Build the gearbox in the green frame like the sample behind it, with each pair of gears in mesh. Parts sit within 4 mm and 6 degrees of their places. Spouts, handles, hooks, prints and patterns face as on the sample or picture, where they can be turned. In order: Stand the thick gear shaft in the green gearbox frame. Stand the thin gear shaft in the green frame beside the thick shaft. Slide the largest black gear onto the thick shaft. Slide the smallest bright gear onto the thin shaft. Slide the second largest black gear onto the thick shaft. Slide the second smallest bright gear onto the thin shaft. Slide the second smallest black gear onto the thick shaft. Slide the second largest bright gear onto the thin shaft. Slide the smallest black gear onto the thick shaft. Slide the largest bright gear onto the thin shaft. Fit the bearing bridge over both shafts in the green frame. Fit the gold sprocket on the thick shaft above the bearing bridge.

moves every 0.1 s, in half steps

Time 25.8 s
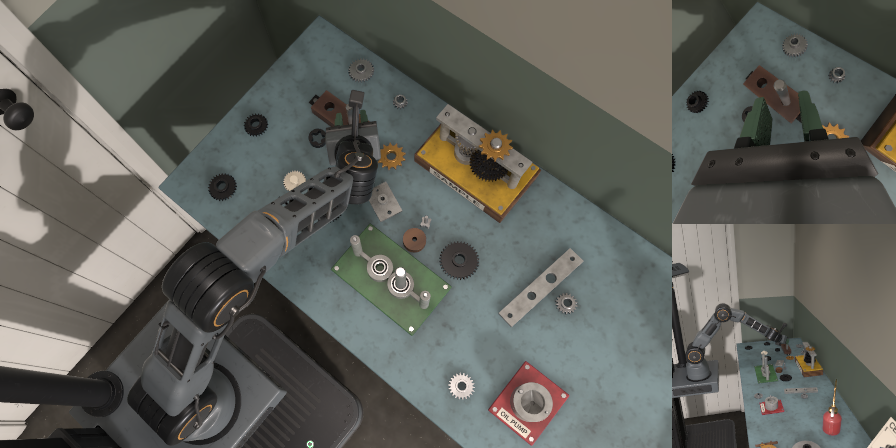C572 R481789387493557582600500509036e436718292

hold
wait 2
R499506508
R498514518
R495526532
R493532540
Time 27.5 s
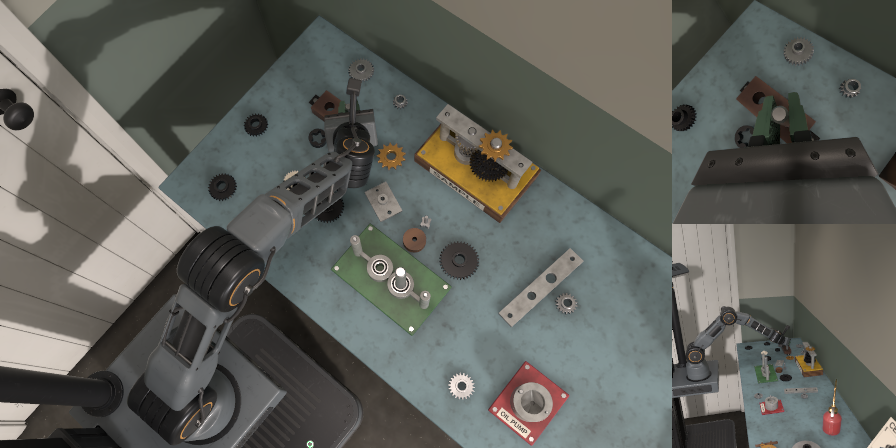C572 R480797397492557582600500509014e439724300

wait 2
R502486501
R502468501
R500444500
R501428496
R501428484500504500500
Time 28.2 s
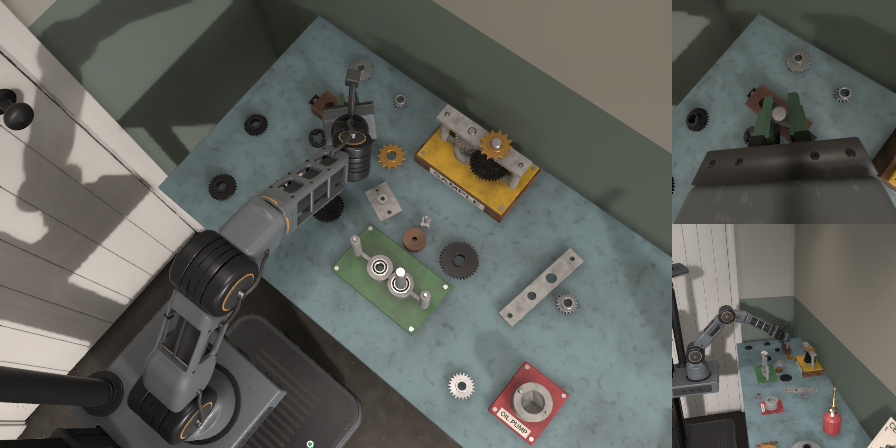C572 R480787397493557582600500509014e436721297

R505436466500508500500
R508444439500514500500
R512450415500520500500
R514456401500524500500
R515462398499524502500
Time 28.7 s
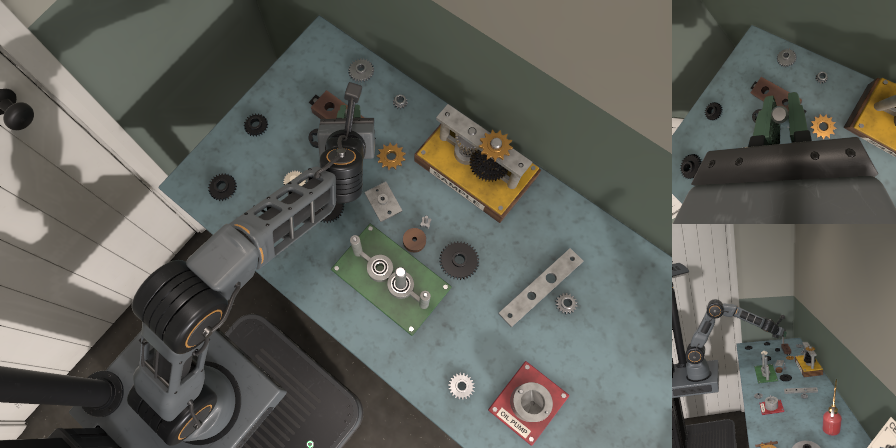C572 R482773380505557582600500495014e428710282

R514470395499524502500
R514476391500524500500
R516484389500526500500
R516490389500526500500
R516498389498526499500
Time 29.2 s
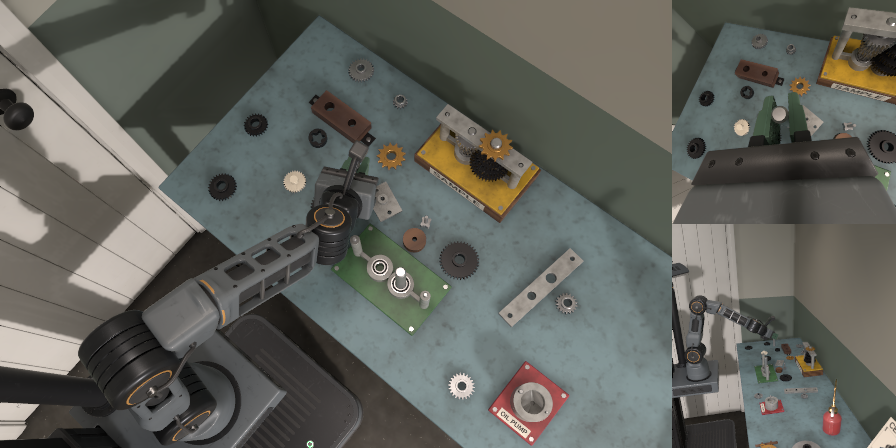C572 R486767352522557579596500472014e415703265

R517506387498526499500
R516522389500526500500
R515536393499524502500
R513552405497522501500
R512560420498520499500
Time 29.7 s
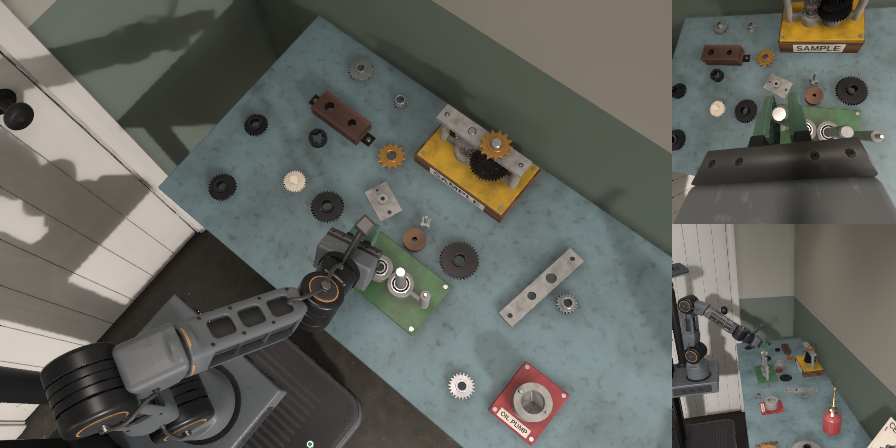C572 R490773324539557572588500452014e405701256

R510558440498516499500
R506548458499510502500
R504532476
R501518490500502500500
R501508496
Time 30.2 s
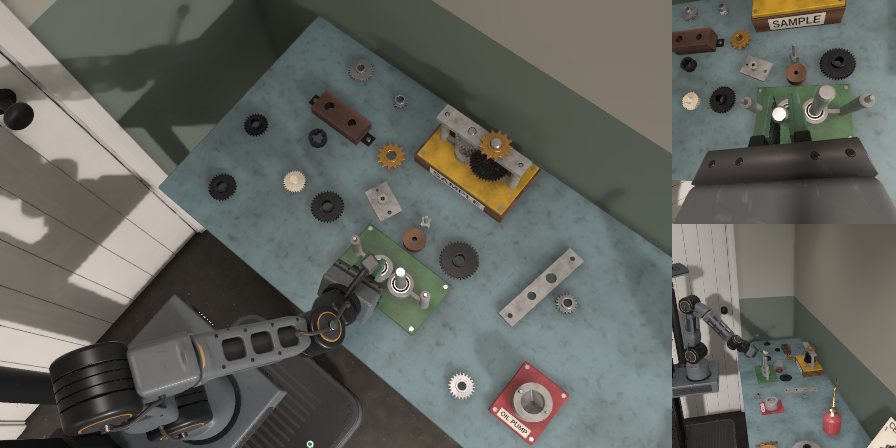C572 R491783315545557569584500445014e407701257

hold
hold
hold
hold
R504500512
R511504523
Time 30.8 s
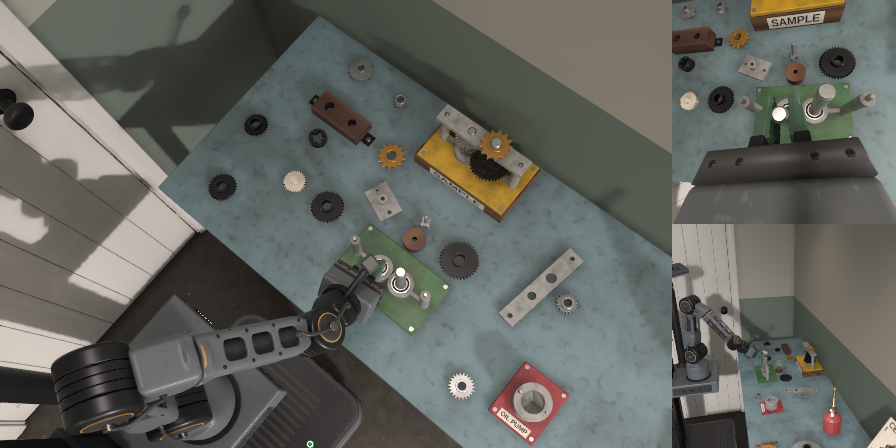C572 R492784315545557568583500445014e408702258

R515512530
R515518530
R509522518
R504524508
R500524500
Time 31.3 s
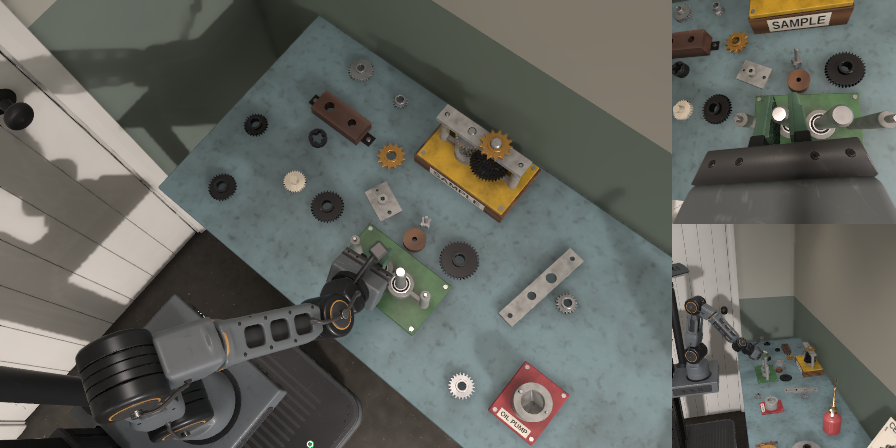C572 R495789321545557568583500445014e416702261

R500524500
R500524500
R500524500
R500518500
R500512500
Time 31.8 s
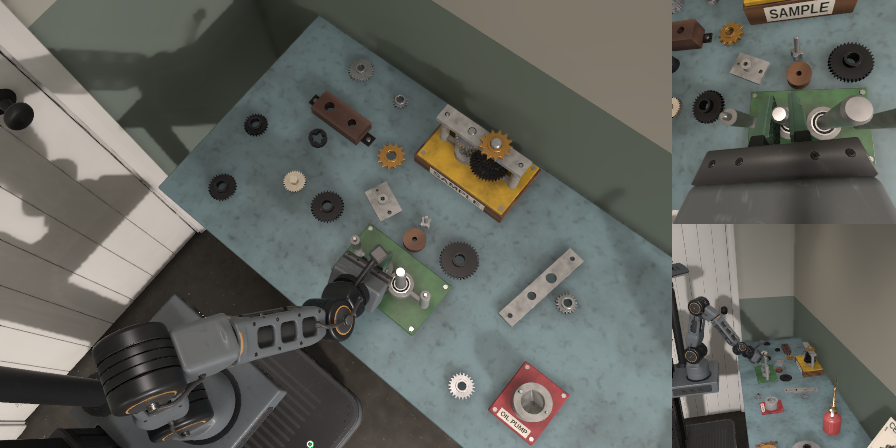C572 R494795321545557568583500445014e420703263

hold
hold
R500504500500500500510
R500502500
hold
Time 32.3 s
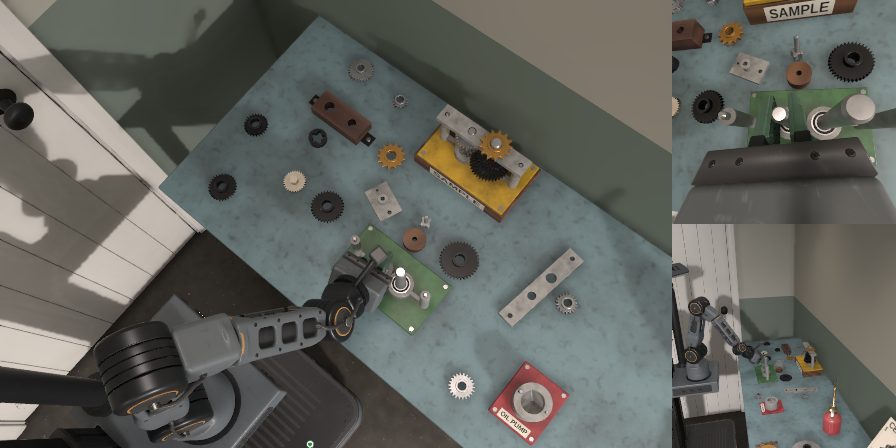C572 R494795321546557569583500445014e420703263

hold
hold
hold
R500498500
R501496498
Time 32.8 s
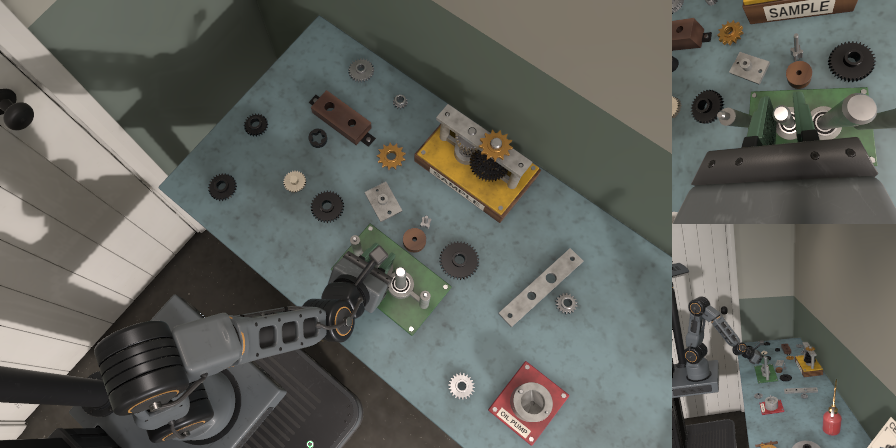C572 R494795321545557569583500445024e420703264

R497484495
R494468492
R493442489
R496422488
R507414492501496498500
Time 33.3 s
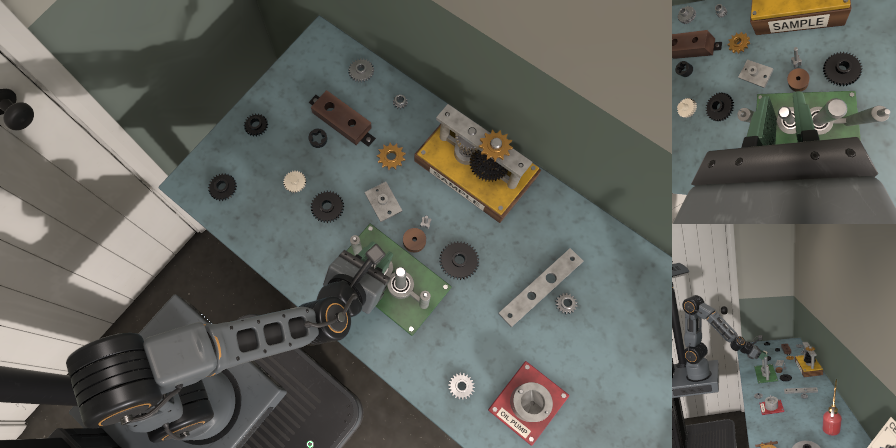C572 R493784319545557569583500445024e410702259

R524420498500488500500
R553442499500478500500
R575468498498468499524
R587496498498462499500
R587518498499462502500
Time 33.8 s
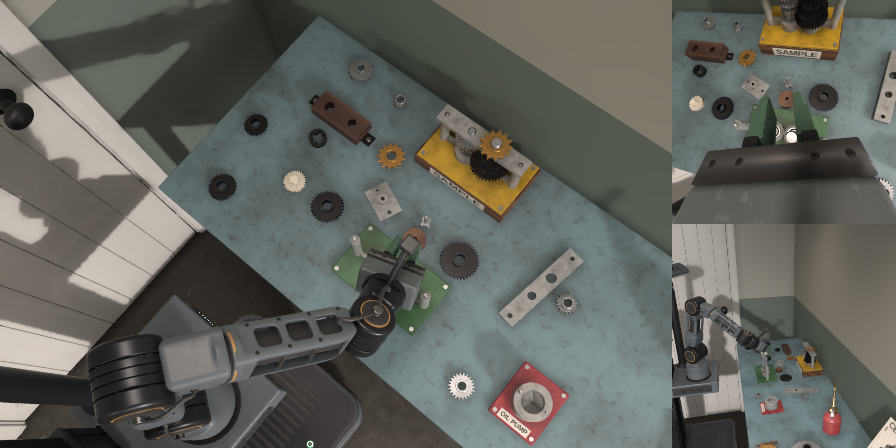C572 R508771318529557577594500465024e421703261

R583544496500464500500
R579564497500466500500
R570578498500470500500
R558584498500476500500
R543574498501482498500
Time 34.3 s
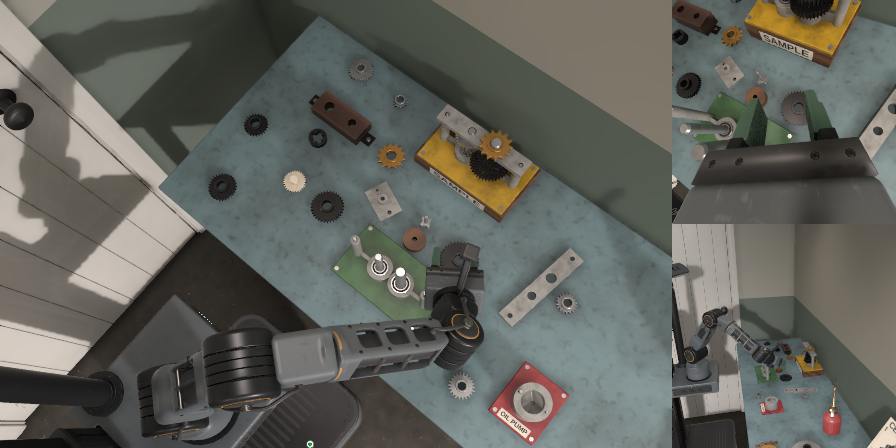C572 R527788317505557582600501494048e452718264

R528556499501488498500
R517534499500494500500
R511518499500496500500
R504506499
hold
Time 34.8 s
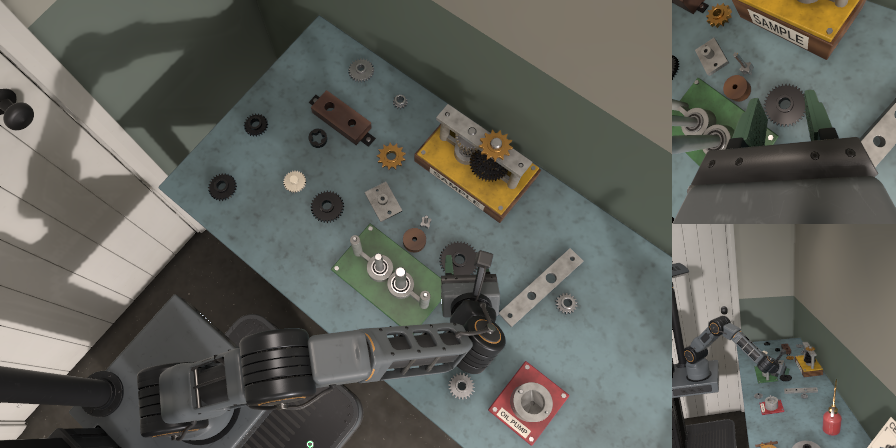C572 R532797317499557582600500501048e460725265

hold
hold
hold
R497508508
R497516516
R495528528500498500500
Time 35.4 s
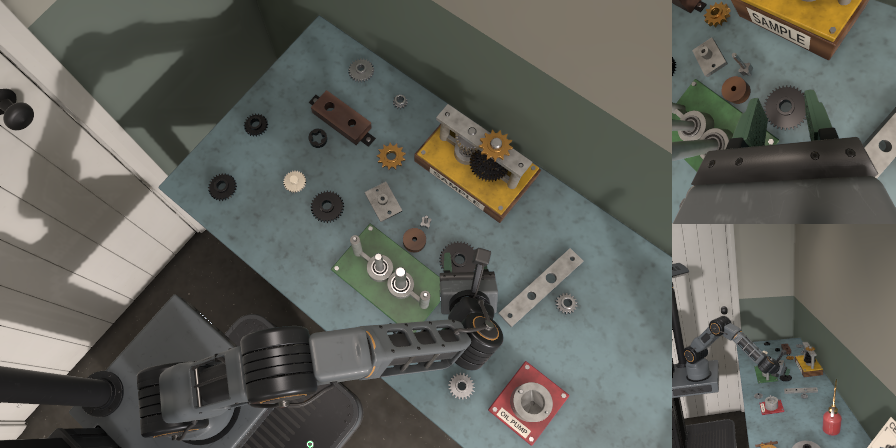C572 R531799319499557582600500501048e460725266

R494534536500496500500
R496536530
R498530518500498500486
R497520508
R499512502
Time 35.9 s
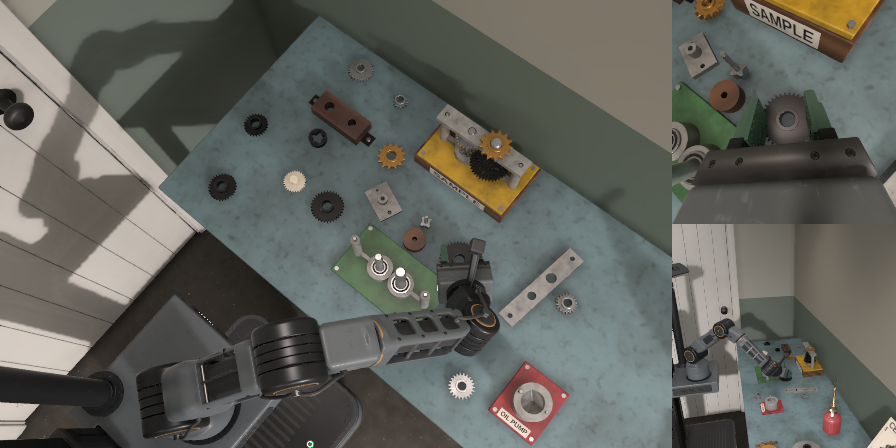C572 R530806325497557582600500503047e463730269

R500504500
hold
R500500500500500500466
hold
hold
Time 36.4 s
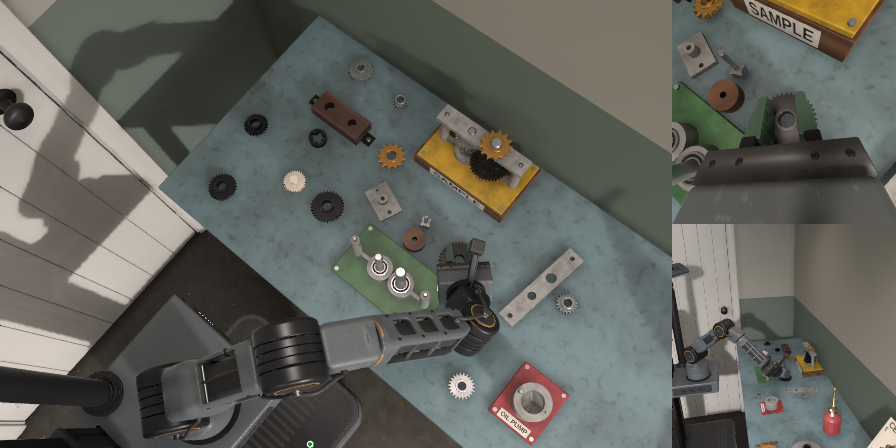C572 R530807325498557582600500503028e463730269

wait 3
R500486500
R500468500
R497436497500502500500
R492412493500504500500
R484400486500508500500
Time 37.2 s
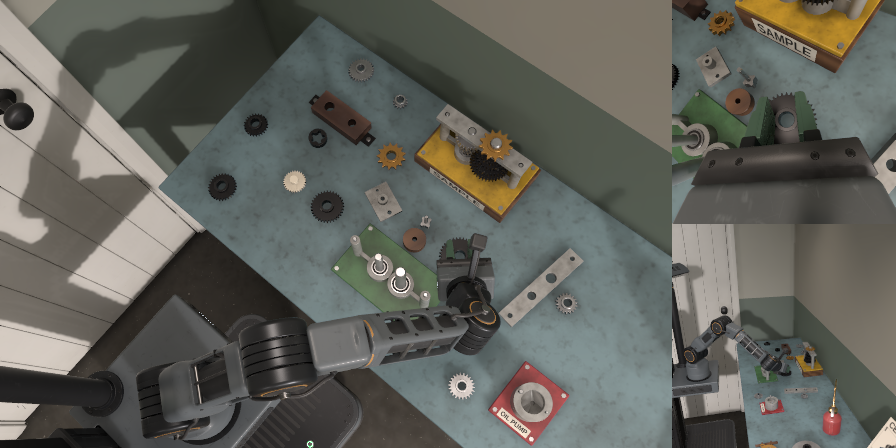C572 R530798324498557582600500502028e459724268

R472400478500512500500
R457408464500518500500
R444420452500522500500
R433440442500528500500
R426456437500532500500
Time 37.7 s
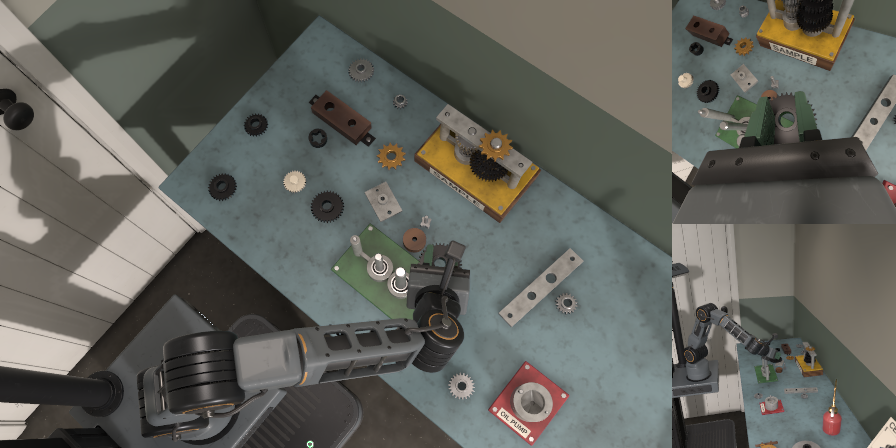C572 R518774314513558581599500483028e436708261

R423470434500532500500
R428482438500530500500
R439492448500524500500
R454496461500520500500
R472500476500512500500
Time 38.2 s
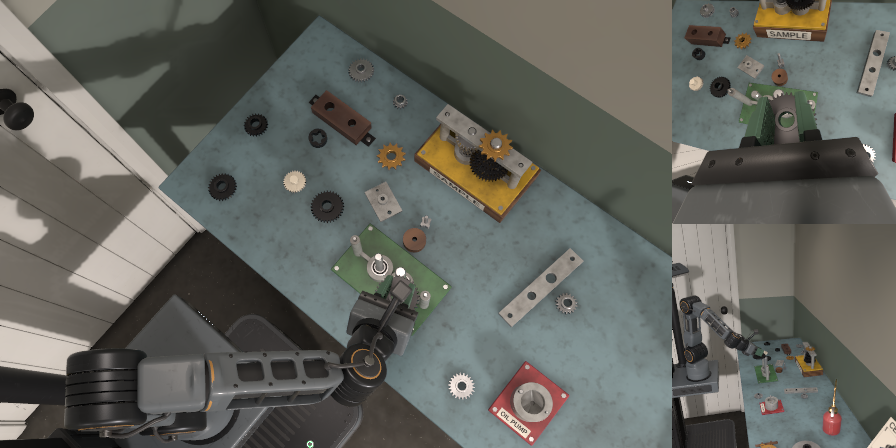C572 R501769300533557575591500459028e409702257

R485500487500506500500
R496500494
hold
hold
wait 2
R504498512500502500500
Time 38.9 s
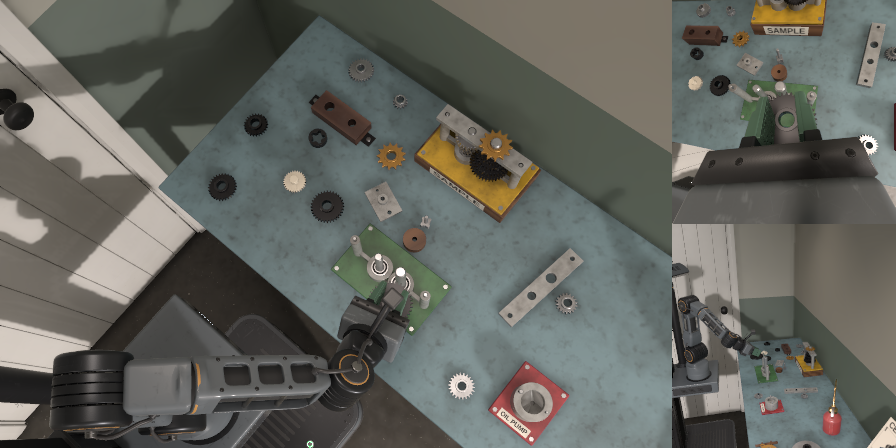C572 R499769298535557574590500457028e406701256

R510498527502506501500
R515500549502508501500
R519504561500510500500
R519510557500510500500
R513516542502506501500
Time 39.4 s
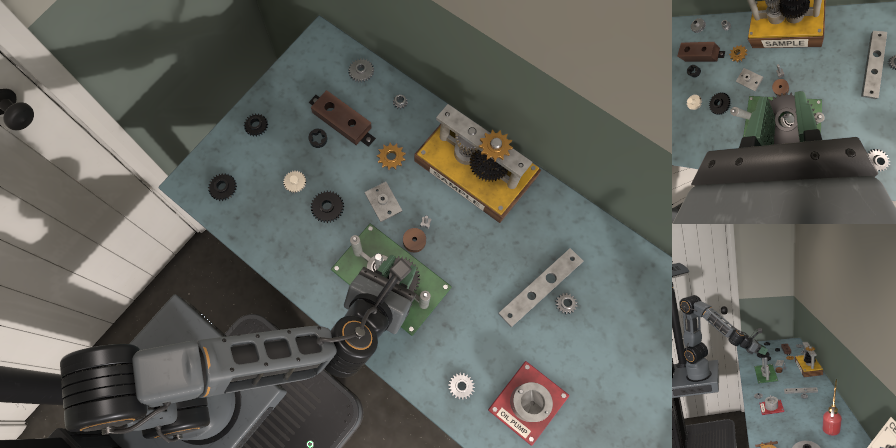C572 R503770310540558571587500451028e410702258

R506522521
R502524507500502500500
R500526500
R498528499
R500544500
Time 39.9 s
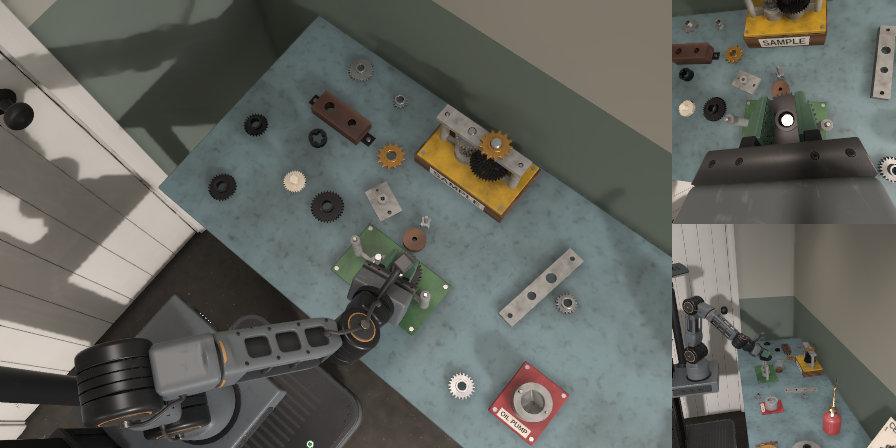C572 R504777313541557571586500449028e414702259

R500560500
R500570500499500502500
R499568497
R498560499
R498548499
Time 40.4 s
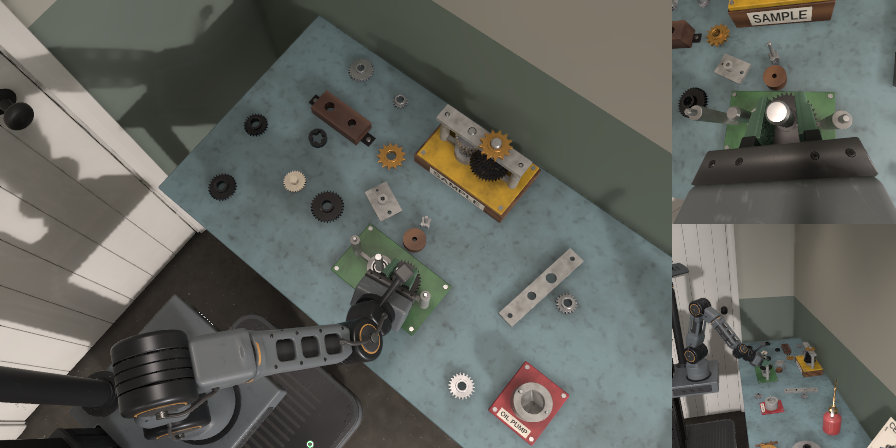C572 R504793313541557571586501449028e425704262

R498536499
R498526499
R499518502
R499512502
R498508499
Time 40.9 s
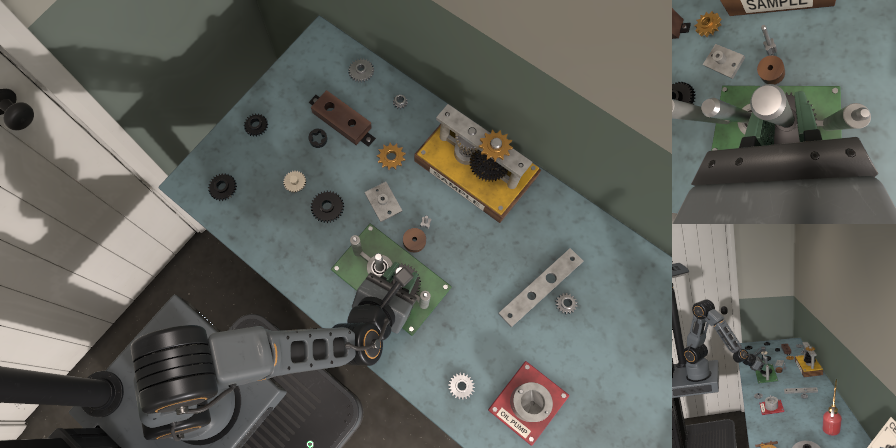C572 R504799313542557571586500449028e430706263

hold
hold
R498504499499498502510
R498502499
R499500502
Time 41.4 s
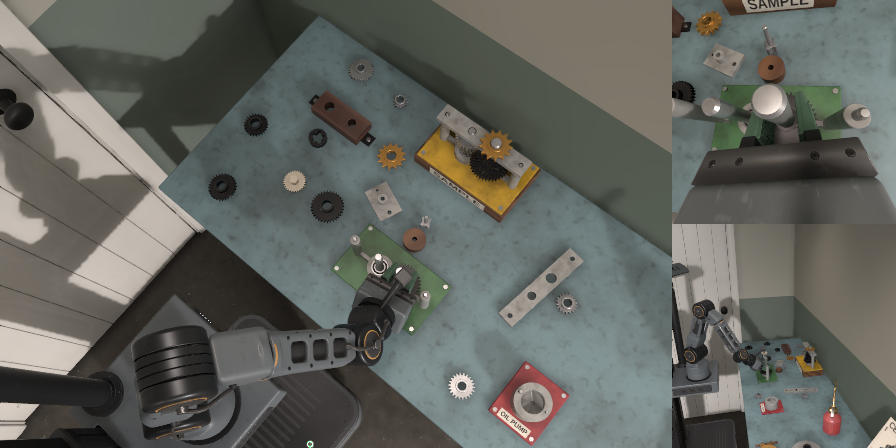C572 R504799312541557571587500450028e430706263

hold
R500500500
R499498497
R497486495
R494468492
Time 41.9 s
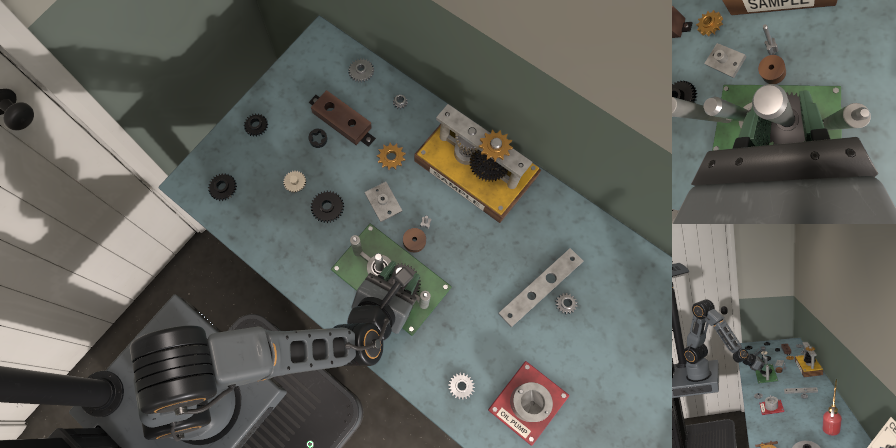C572 R503799312541557571587501450038e429706263

R491442484
R488420479
R489408490
R492408512
R497420547500496500500
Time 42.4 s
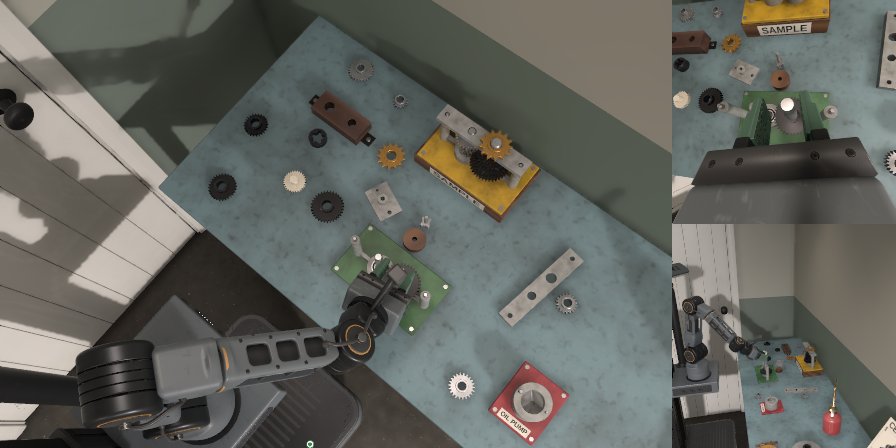C572 R501781310541557571587501450038e413702258

R503432579500492500505
R503452602500490500500
R505468611502490501500
R503484615503490499500
R505494618503490499500
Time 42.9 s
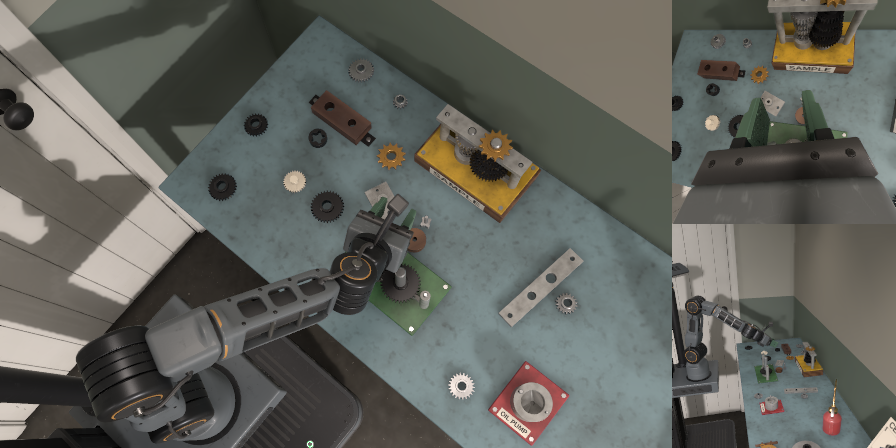C572 R502767333535558574590500456043e416703263

R503504615500490500500
R503512615500490500500
R504524613502490501500
R505534611502490501500
R504544607500490500500
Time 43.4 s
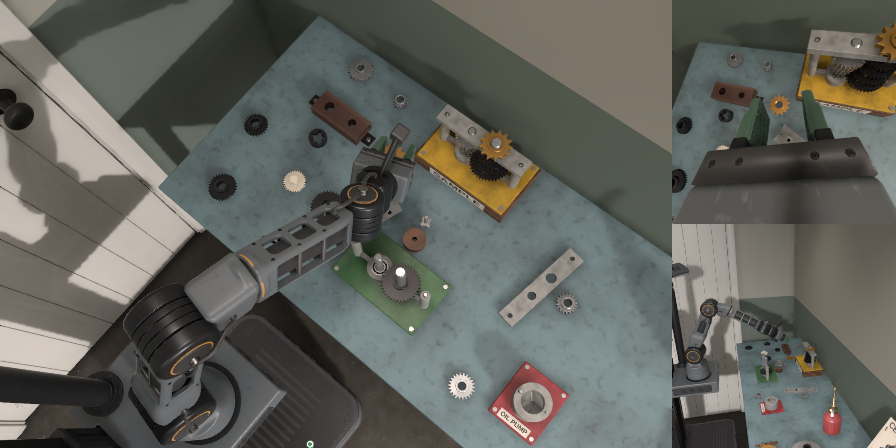C572 R503771365528558577594500466043e429709277

R505552605500490500500
R504560601502492501500
R504566596502492501500
R504568590501492498500
R504568582501492498500
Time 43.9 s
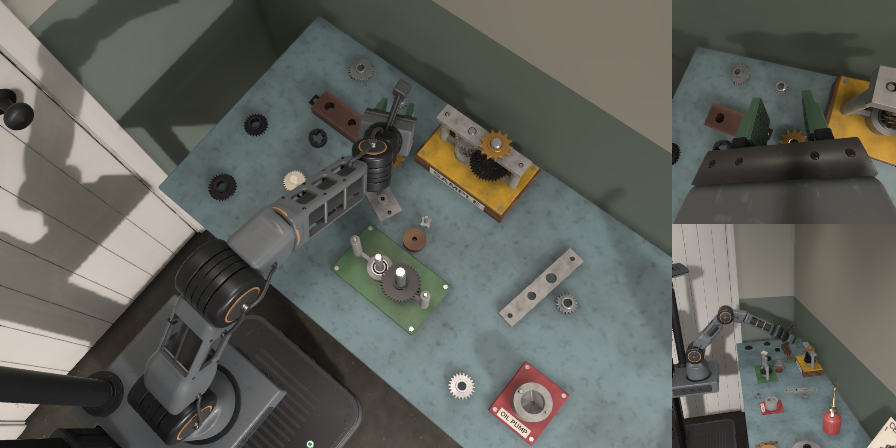C572 R504784389522558579596500473043e440722296

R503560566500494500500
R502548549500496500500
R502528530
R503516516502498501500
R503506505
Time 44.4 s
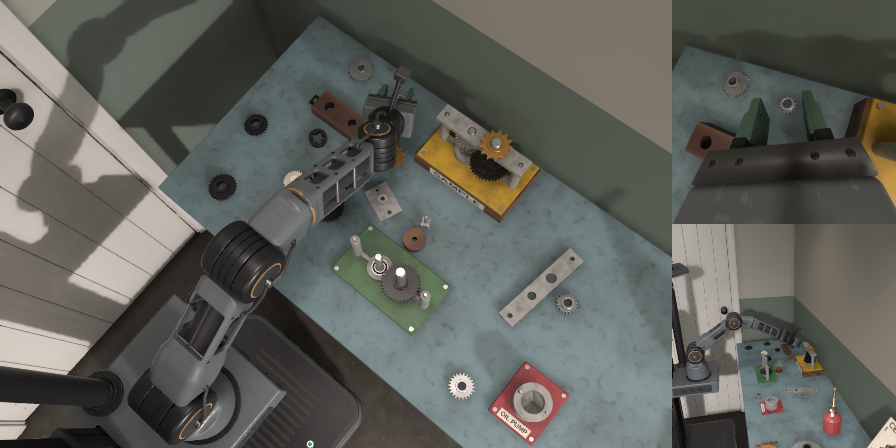C572 R504796403519557580597500477043e445733305

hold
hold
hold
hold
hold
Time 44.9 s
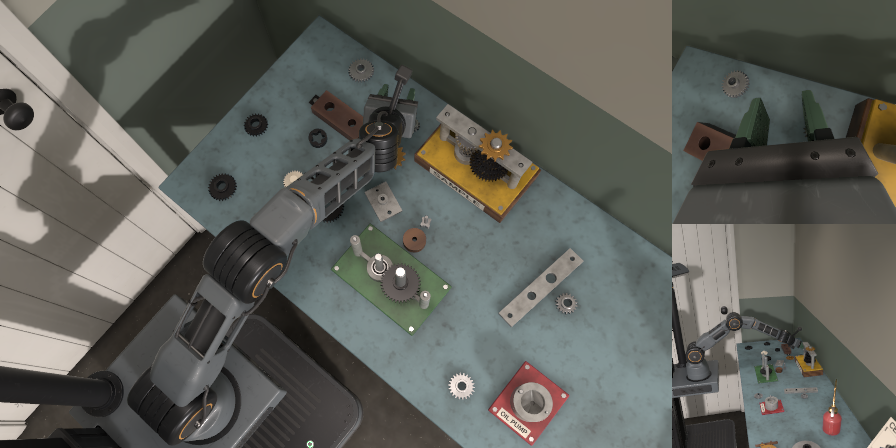C572 R505796403519557580597500477043e445733305

R503504497504506499500
R508510494507510498500
R511514491509512497500
R513516492509514497500
R515520494507514498500
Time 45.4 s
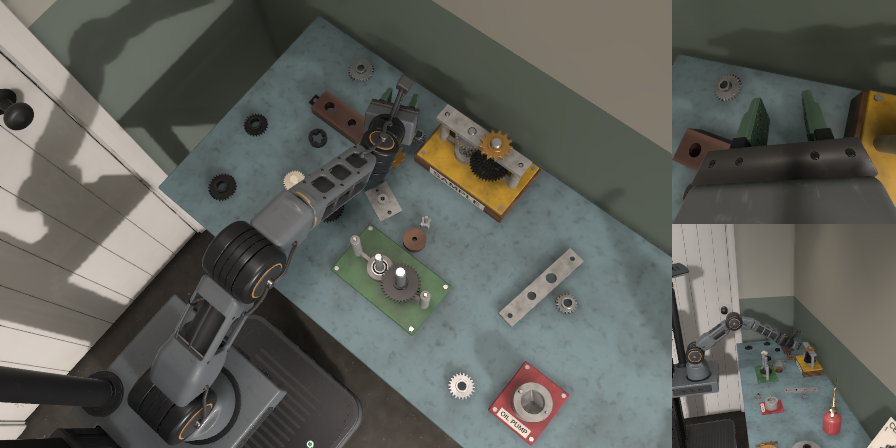C572 R507799402527551582595500469043e445733305

R513526500505510497500
R510534508504506499500
R507536511
R503526509
R501516504
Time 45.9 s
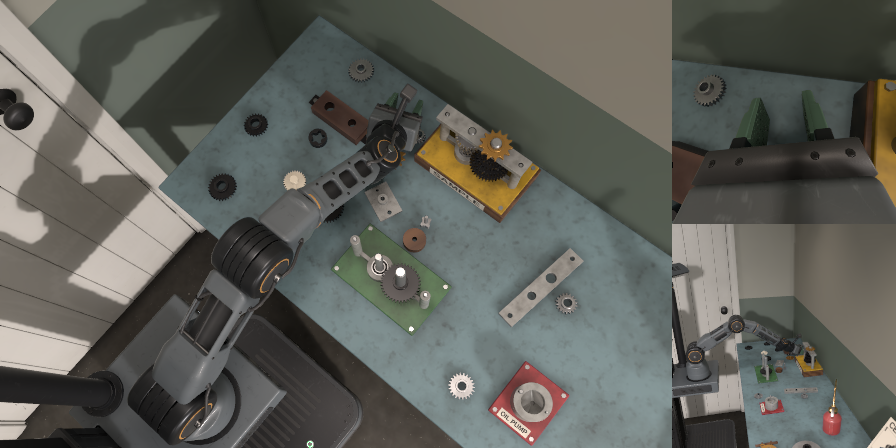C572 R509806403531549582593500464043e447738307

hold
hold
hold
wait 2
R500490500
R499478497
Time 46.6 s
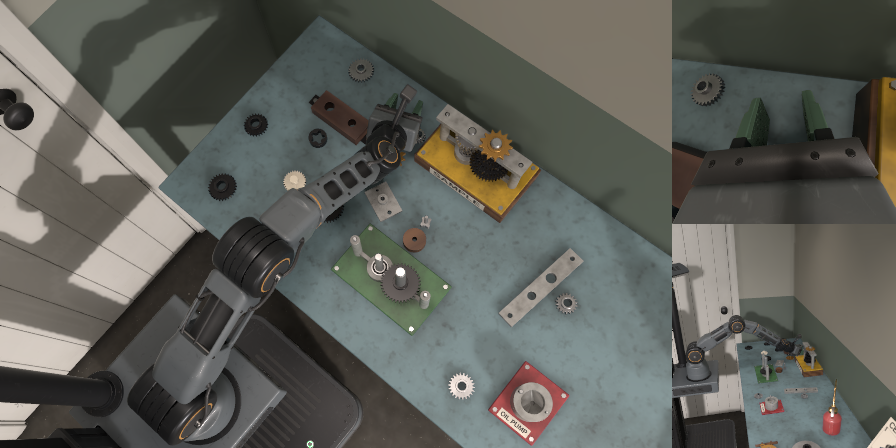C572 R509807404531549582593500464043e447738308

R494466485
R490460473
R489462469
R490472473
R493486483
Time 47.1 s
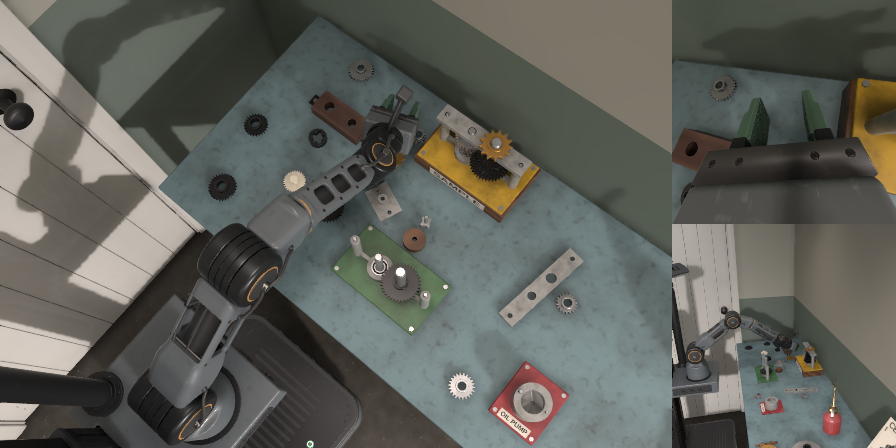C572 R507798398531548582593500464043e444730302

R497492491
hold
hold
hold
hold
hold
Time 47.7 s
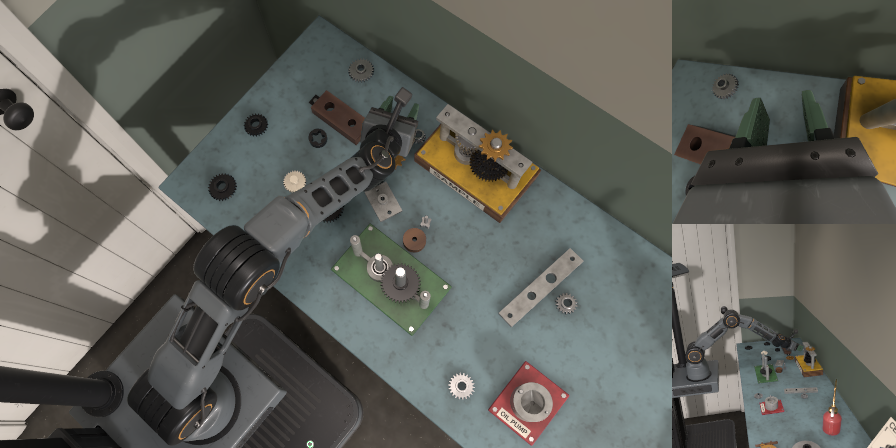C572 R507797397531549582593500464043e443729301

R491500497496506501489
R482500496491516503500
R481500494486524504500
R485502493484530505500
R491504490484534505500
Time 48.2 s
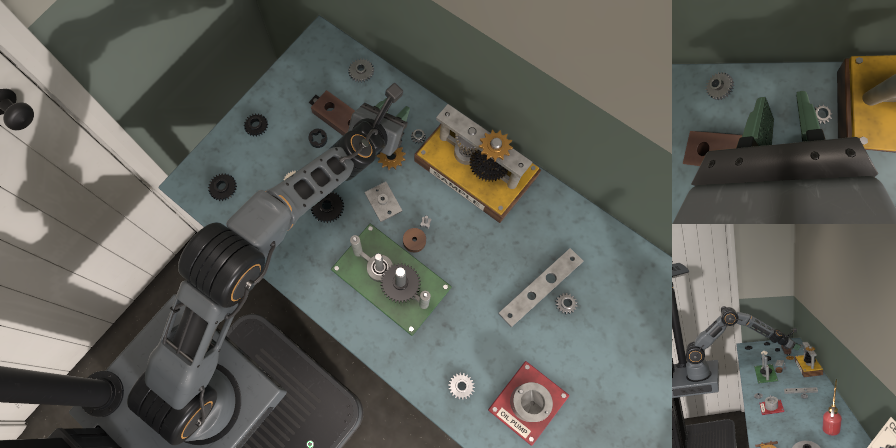C572 R503797395544558569585498447032e438726302

R493504489487534502500
R500504487487534500500
R504502487490536499500
R504500489492538497500
R504498487492536497500
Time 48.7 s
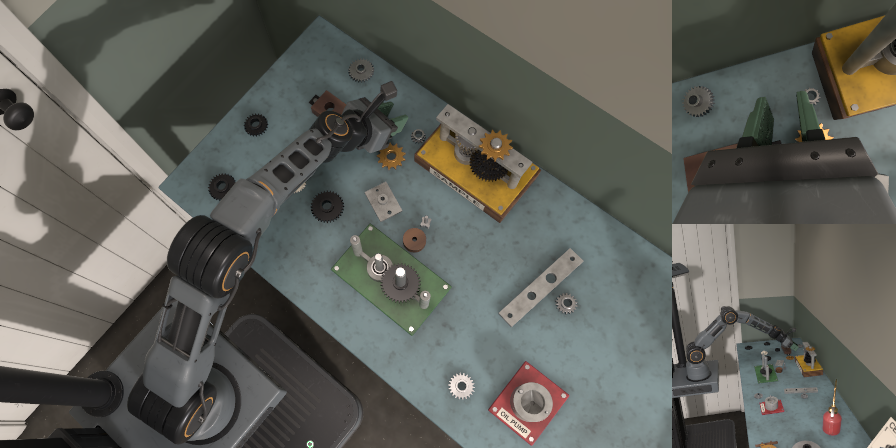C572 R503798392563563545563492423032e434726305

R506498487493536496500
R508498488496536494500
R508496490496536492500
R508494490498536493500
R506496489499536491500
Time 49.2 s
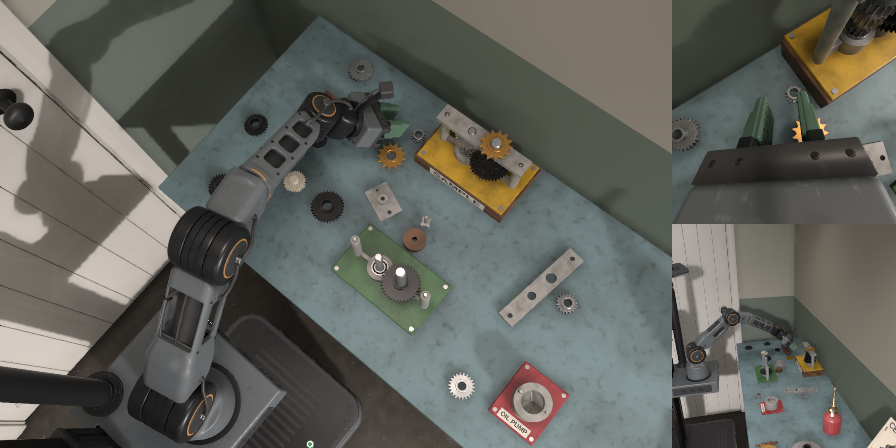C572 R505797389576561522538486408032e432730310

R508496490501536490500
R507494492501536490500
R507494492503536491500
R506496494504534489500
R505496497504534487500
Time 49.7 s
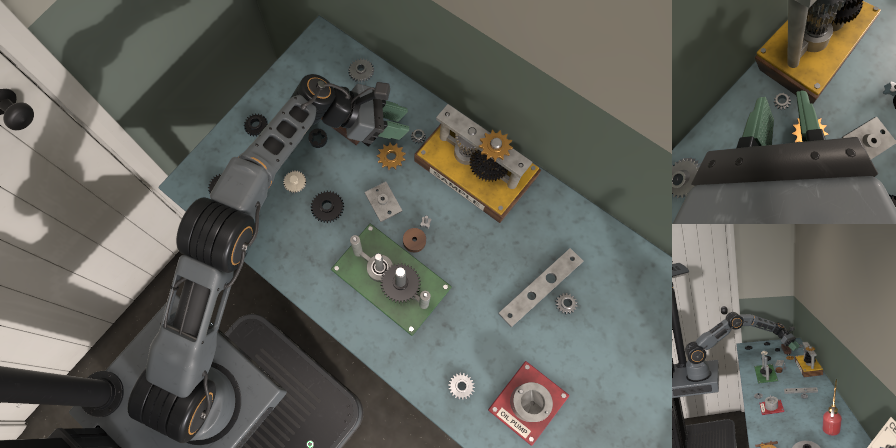C572 R508795387585552494502486401032e432739317

R506498500507534485500
R506500502511532487500
R506504506513530487500
R505504510513526487500
R506506508510518491500
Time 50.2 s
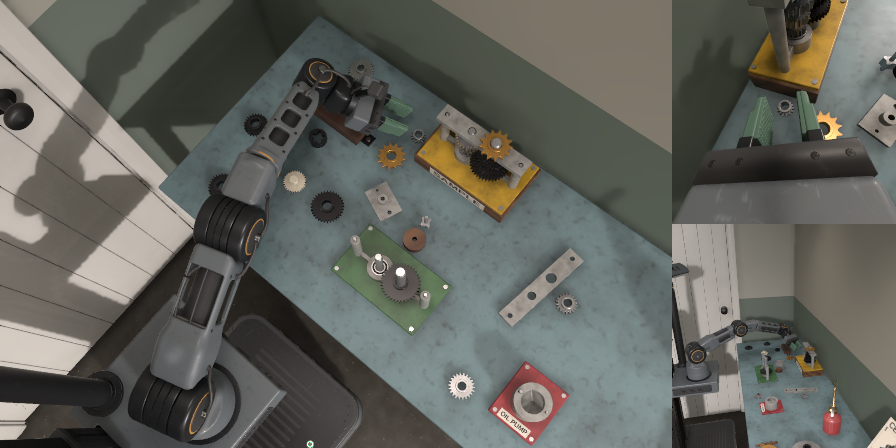C572 R509796388587544476476496403032e433754325

R503504505506510494500
hold
hold
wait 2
R502500501
hold
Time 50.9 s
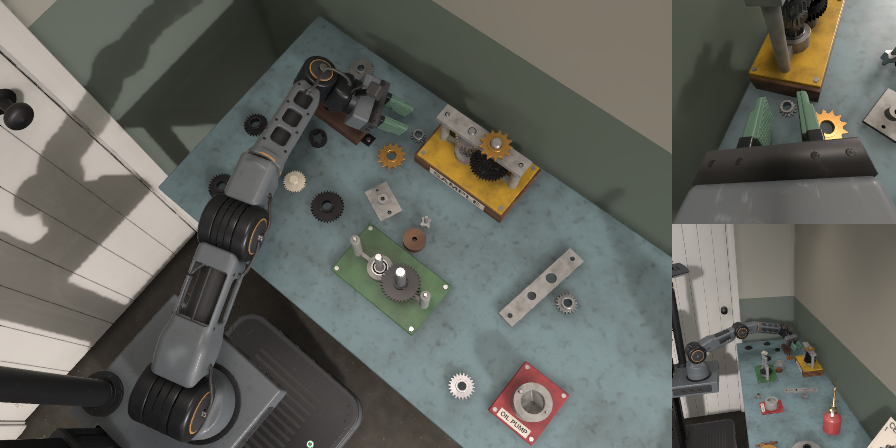C572 R509796389587542474471500404032e434758326

hold
hold
R507508498
R516516495
R528528492500498500500
R535536491
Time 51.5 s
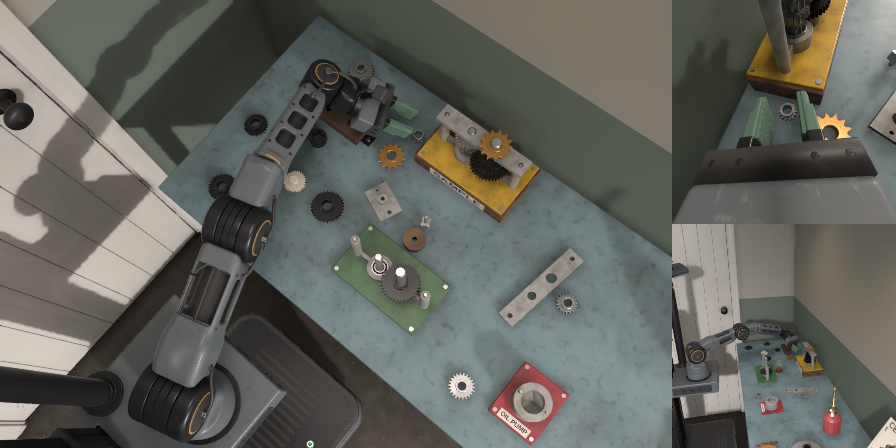C572 R513799388587542474472500404032e435760326

R532538492
R521532494
R509520497
R504510499
R502504501
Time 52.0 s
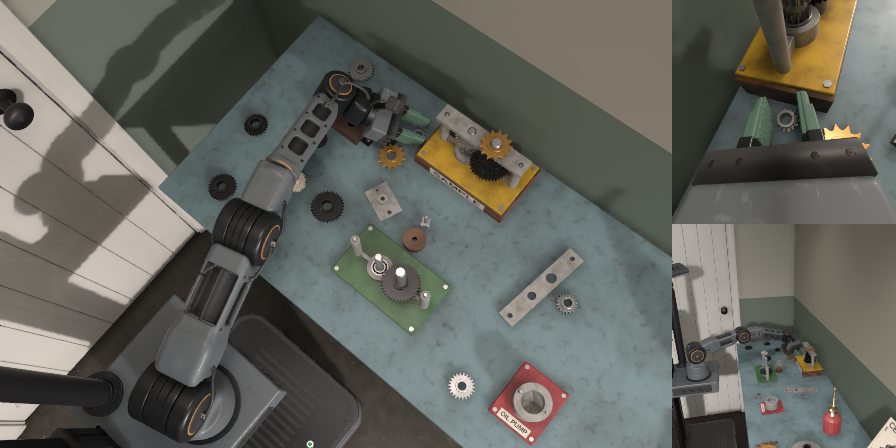C572 R518806387587542475472500404032e438765326

hold
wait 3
R498504499
R498504499501500498468
hold
hold
